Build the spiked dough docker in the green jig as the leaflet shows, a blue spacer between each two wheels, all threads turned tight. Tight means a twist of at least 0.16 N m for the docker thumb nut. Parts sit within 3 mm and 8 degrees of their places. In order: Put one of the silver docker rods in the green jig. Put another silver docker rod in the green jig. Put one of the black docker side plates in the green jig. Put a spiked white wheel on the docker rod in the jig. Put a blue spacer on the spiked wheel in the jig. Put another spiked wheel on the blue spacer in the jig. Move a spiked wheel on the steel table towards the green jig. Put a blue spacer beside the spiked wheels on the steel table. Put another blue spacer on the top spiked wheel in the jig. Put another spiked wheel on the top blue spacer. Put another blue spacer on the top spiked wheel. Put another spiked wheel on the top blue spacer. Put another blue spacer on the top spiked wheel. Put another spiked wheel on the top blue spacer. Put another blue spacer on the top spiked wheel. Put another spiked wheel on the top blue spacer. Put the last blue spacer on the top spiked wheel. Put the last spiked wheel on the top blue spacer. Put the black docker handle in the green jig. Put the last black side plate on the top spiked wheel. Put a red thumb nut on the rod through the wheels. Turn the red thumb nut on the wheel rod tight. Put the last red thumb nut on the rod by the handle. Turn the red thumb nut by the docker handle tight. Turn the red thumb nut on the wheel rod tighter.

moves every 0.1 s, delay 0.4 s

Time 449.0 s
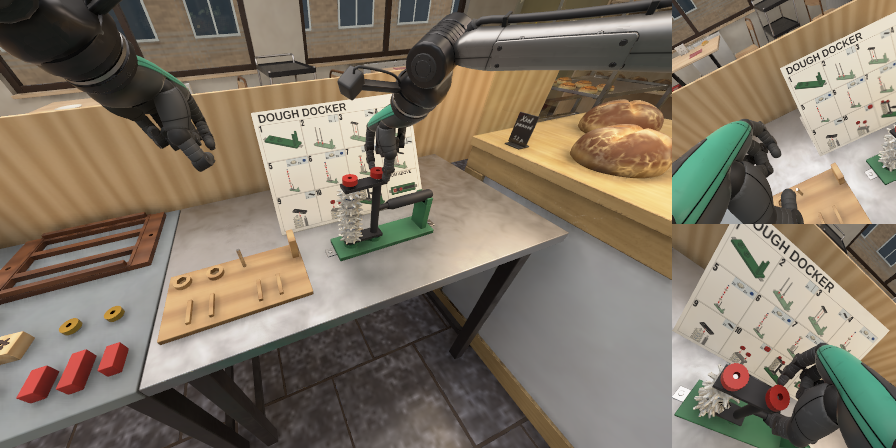C540 R519556360500600500475500597017t505525624i526570625m507544569r490542562l479541557e581507272 L455535331524597509535500406025t516481606i516425608m507456574r490460566l479460559e382521266 E510524

Rt508506500i495493498
Rt508505500
Rt509505499i495494498
Rt510505499i494494498
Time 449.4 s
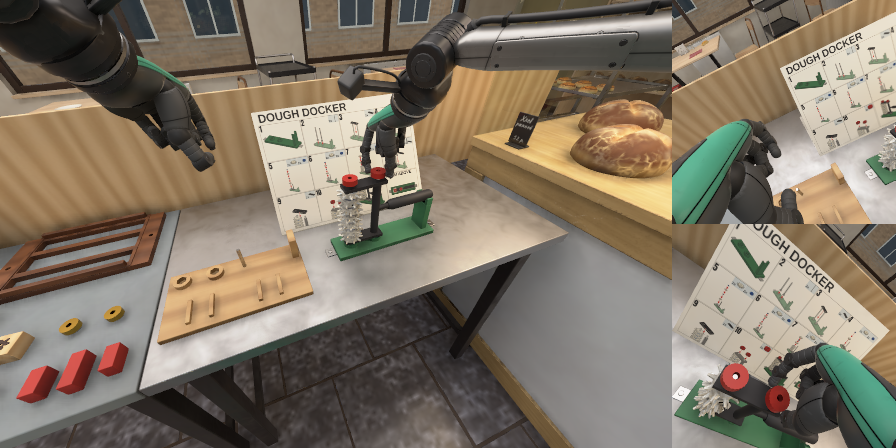C540 R519556360500600500475500597004t500535624i530562624m507544569r490542562l479541557e581507272 L455535331524597509535500406025t516481606i516425608m507456574r490460566l479460559e382521266 E510524

Rt511505498i493494497
Rt512506498i493494497
Rt512507497i493493497
Rt511508497i494492498
